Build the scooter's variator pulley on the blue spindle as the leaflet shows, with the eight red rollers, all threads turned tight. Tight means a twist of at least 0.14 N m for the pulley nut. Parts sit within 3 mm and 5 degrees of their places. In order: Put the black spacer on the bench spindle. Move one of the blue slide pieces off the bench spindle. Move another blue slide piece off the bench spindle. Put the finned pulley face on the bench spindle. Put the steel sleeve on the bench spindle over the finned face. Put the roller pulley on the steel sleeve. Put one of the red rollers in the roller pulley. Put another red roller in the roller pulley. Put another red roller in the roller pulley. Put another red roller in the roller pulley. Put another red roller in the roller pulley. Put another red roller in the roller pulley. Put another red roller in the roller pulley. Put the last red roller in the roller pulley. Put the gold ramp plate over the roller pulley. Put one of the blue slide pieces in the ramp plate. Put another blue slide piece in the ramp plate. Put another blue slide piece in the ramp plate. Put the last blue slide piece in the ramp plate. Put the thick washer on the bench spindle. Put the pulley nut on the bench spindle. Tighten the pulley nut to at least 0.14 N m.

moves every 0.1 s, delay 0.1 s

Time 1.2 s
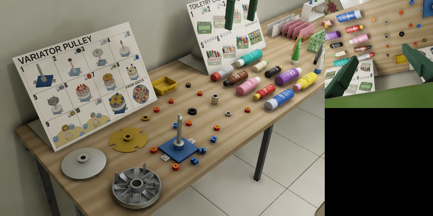C536 R563603500500600500426500433104e617498407

hold
B496500502
B486500507
B472500514
B459500520
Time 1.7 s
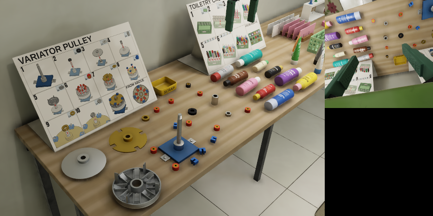C536 R563603496500600500427500432104e618498405

B449501525
B443503528
B441504529
B444504528
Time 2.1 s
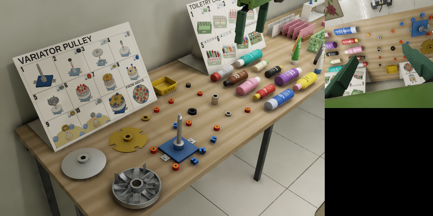C536 R566603471500600500432500427104e626498386

B450504525
B460505521
B472505515
B486502508
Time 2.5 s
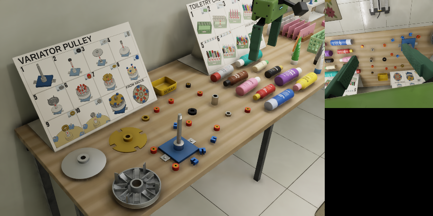C536 R569603447500600500437500422104e636498366

hold
hold
hold
hold
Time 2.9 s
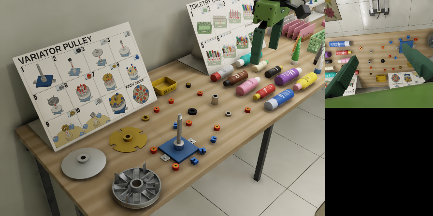C536 R569603445500600500438500422104e637498362

hold
R499501501500500500460
R496507504499499499460
R492515508498498498460
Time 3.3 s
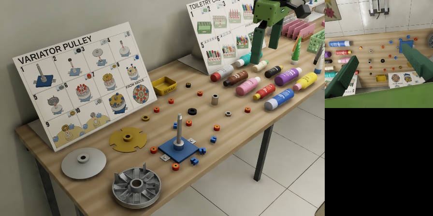C536 R569603446500600500438500422100e637498363

R485526515497496496460
R480533520496495494460
R477540523496494493473
R477540523496494494500
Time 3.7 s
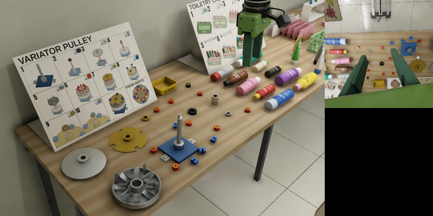C536 R562615452507600495443500418046e628505372

R477540522496494494500
R476541523496494493500
R476540523496494493500
R477540523497494493500
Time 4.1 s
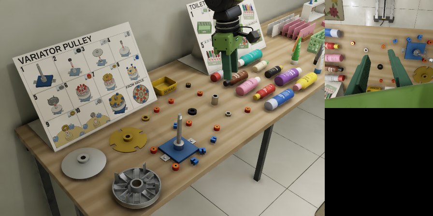C536 R552632462518598490451500413040e612520388

R478540524497494493500
R477540523497494493500
R477540523497494493500
R476540523497494493500
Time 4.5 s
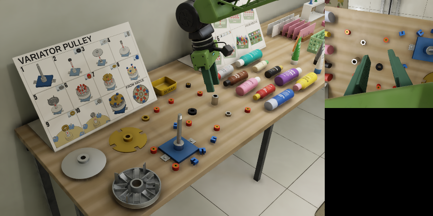C536 R542649472529595487459500409040e597539402

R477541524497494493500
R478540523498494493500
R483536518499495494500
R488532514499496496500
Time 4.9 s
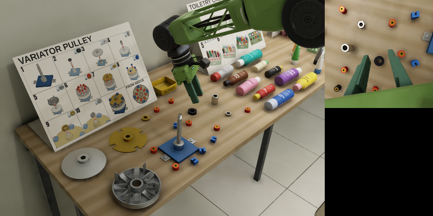C536 R533666482540591486466500406040e583563413

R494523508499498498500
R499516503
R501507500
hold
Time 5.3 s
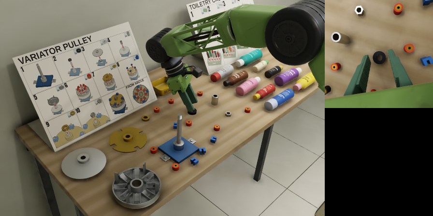C536 R531675485543589486469500405040e577575417

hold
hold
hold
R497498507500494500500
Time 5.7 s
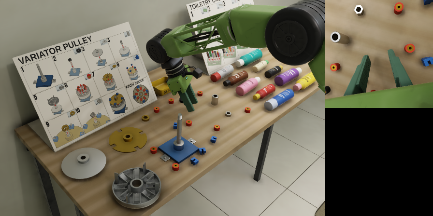C536 R531675485543589486469500405040e578575417

R493496516500487499500
R488495527500479499500
R485494535500473500500
R486495535501473500500
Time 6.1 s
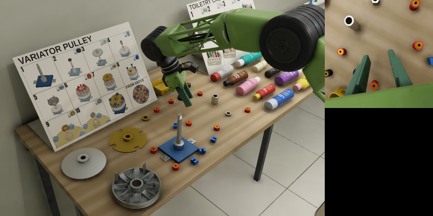C536 R527674493546589495491499400040e575579418

R489500531501476500500
R494504520501484500500
R499509510500493500500
R501506503
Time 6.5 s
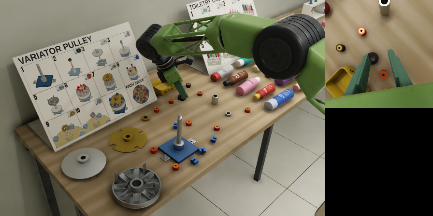C536 R523674504545589509520500402040e573585419

hold
R500499500
hold
hold
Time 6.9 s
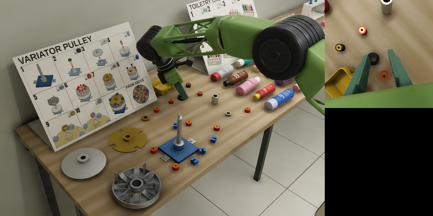C536 R524675504545589509521500402040e573586420

hold
R499501506
R498503512
R499507512
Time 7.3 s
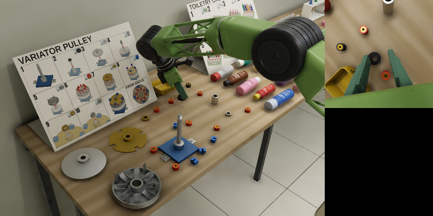C536 R523675506545589509521500402040e573587420

R500509507
R501510504
R502509502
R502505500
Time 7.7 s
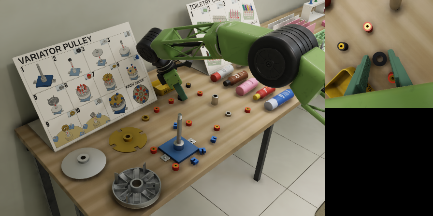C536 R523679509545589509521500402040e572592423

R501502500
hold
R500500500500500501481
hold
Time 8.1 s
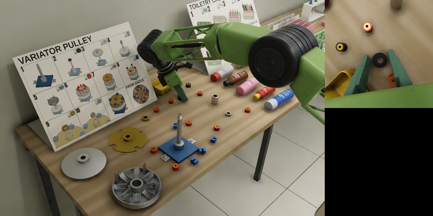C536 R524680509545589509521500402040e572592423

hold
hold
R500499500
R500491499
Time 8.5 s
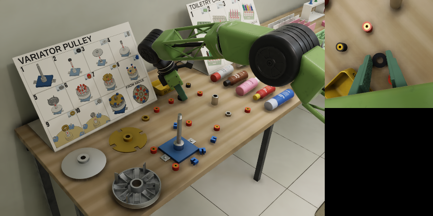C536 R524680509544589509521500402031e573592423

R500482496
R498474481
R497473466
R496471454
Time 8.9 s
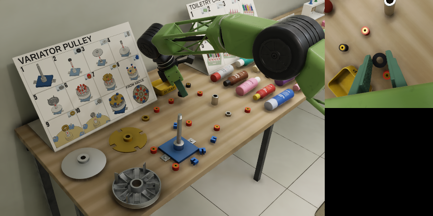C536 R523672504544589509521500402031e573586420

R496474451
R496476449
R495476449
R496475449
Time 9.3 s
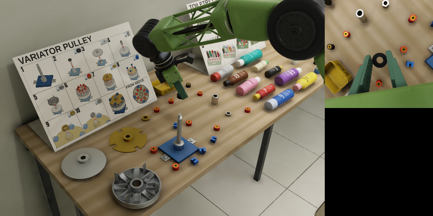C536 R522661483544589510521500402031e574566406

R496475450
R496476450
R495476450
R495476449
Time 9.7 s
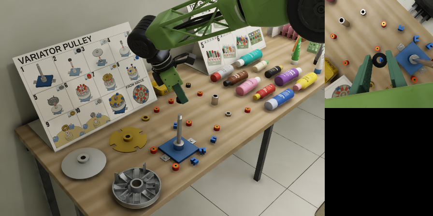C536 R520651461544589510521500402031e576550392

R496477451
R497482456
R497489464
R498499478
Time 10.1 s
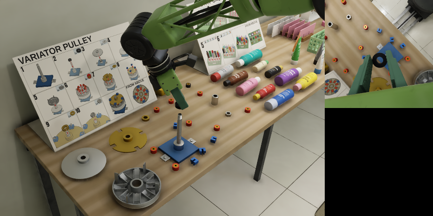C536 R518642441544589510521500402031e578539378

R499506490
hold
hold
hold
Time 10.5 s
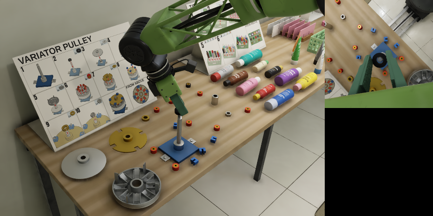C536 R518644437544589509521500402031e577537375

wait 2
R500500500
R500503500
R499509500
R499514501
R500515501
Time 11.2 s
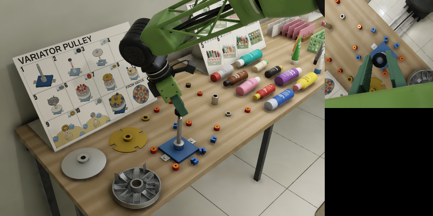C536 R518645437544589509521500402031e577538375

R500518500
R500523500
R500529500
R500533500
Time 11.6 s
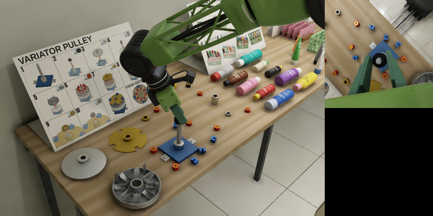C536 R518653437544589509521500402031e574541377

R500535500
R500533500
R500525500
R500517500
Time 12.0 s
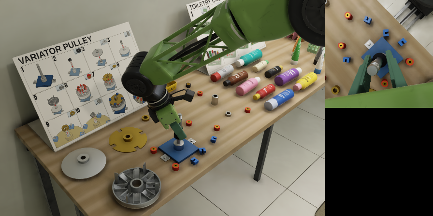C536 R518668438544589509521500402031e570547380

R500510500501500500510
R500503500500500500508
R500500499500500500500
hold
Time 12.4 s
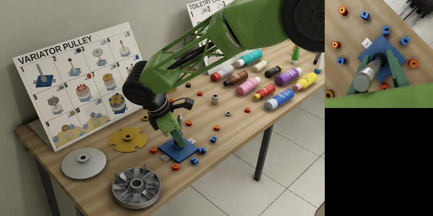C536 R518673437544589510521500402040e569549381

R499496499
R498489500
R492482498
R483479495500501500500
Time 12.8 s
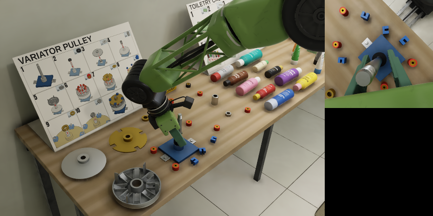C536 R517671437544589510521500402039e569548380

R480481486500508503500
R485485474499518508500
R494489466499526512484
R501496467500532514500
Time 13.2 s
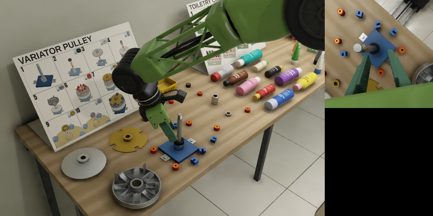C536 R510663431540591504508501400039e570546377

R508502474502534515500
R516507483504535515500
R522513492506534514500
R527517501507533512500
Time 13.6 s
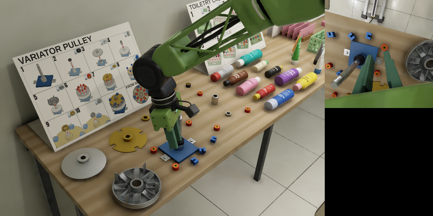C536 R513663420519598493461501408023e580534374

R526519505506528510500
R521518507505521508500
R513517505504514505500
R507515503503507502500
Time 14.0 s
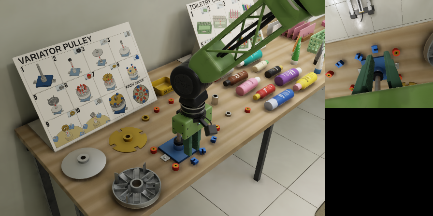C536 R524671421502600498427500432023e589527374

R503511501
R501505500
R500501500500500500500
hold
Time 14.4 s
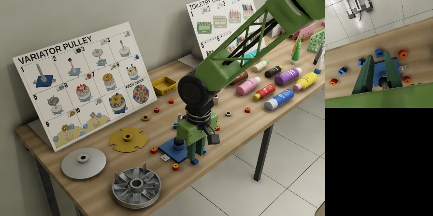C536 R525675422500600500423500436023e589528375

hold
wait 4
R500507501
R499513501
R499515500
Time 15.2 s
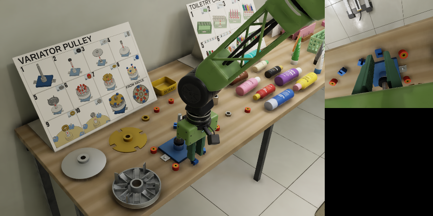C536 R525676422500600500423500436023e589528376

R500511500
R501506500
hold
hold
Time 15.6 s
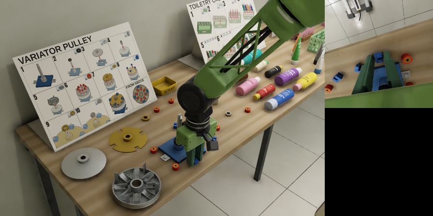C536 R525681422500600500423500436023e587531377

R500500500500500500484
hold
hold
hold
